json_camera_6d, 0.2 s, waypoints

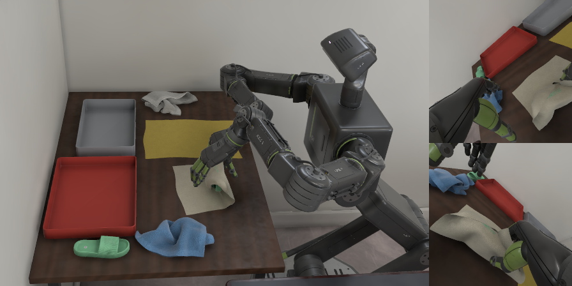R 9 70 1804, -20 83 52, -95 -4 -30, 20, tips 17 22 126, 21 59 126, 3 55 126, -13 52 123, -27 51 110. L 1 97 1612, 4 82 57, 99 -10 7, 96, tips 15 10 124, 21 -104 125, 4 -104 125, -12 -105 122, -27 -99 105. Base. Camera 1935, 6 -83 -56
{"right": {"position": [0.009, 0.070, 1.804], "rotation": [0.221, 0.560, -0.799, -0.954, -0.045, -0.295], "gripper": 0.020, "thumb": [0.017, 0.022, 0.126], "index": [0.021, 0.059, 0.126], "middle": [0.003, 0.055, 0.126], "ring": [-0.013, 0.052, 0.123], "little": [-0.027, 0.051, 0.110]}, "left": {"position": [0.001, 0.097, 1.612], "rotation": [-0.114, -0.566, 0.816, 0.993, -0.098, 0.071], "gripper": 0.096, "thumb": [0.015, 0.010, 0.124], "index": [0.021, -0.104, 0.125], "middle": [0.004, -0.104, 0.125], "ring": [-0.012, -0.105, 0.122], "little": [-0.027, -0.099, 0.105]}, "base": [0.000, 0.000, 0.000]}

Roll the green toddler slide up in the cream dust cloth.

{"right": {"position": [0.009, 0.070, 1.804], "rotation": [0.221, 0.555, -0.802, -0.964, -0.002, -0.268], "gripper": 0.005, "thumb": [0.016, 0.040, 0.122], "index": [0.020, 0.052, 0.124], "middle": [0.004, 0.050, 0.124], "ring": [-0.012, 0.049, 0.122], "little": [-0.027, 0.051, 0.110]}, "left": {"position": [0.001, 0.097, 1.612], "rotation": [-0.114, -0.566, 0.816, 0.993, -0.097, 0.071], "gripper": 0.096, "thumb": [0.015, 0.010, 0.124], "index": [0.021, -0.104, 0.125], "middle": [0.004, -0.104, 0.125], "ring": [-0.012, -0.105, 0.122], "little": [-0.028, -0.103, 0.103]}, "base": [0.000, 0.000, 0.000]}
